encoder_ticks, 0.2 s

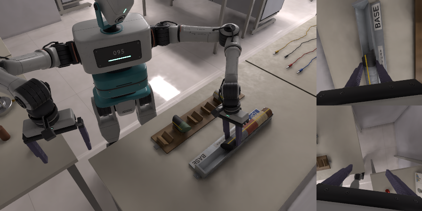R joints 119 41 -103 79 -70 101 -143, 513 -270 259, 0 0 -100, 0 -100 0, 128. L joints 102 57 -114 92 -98 67 -34, 557 379 51, 27 10 -96, -90 -31 -29, 47. Torso joints 364. Base. Camera 985 -109 874, -66 22 -72, 34 94 -3
3404,2518,879,2943,1252,3197,419,128,3211,2699,749,3093,929,2806,1666,47,364,0,0,2048

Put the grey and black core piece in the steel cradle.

3404,2517,879,2943,1252,3197,420,128,3209,2702,747,3093,926,2807,1663,62,364,0,0,2048
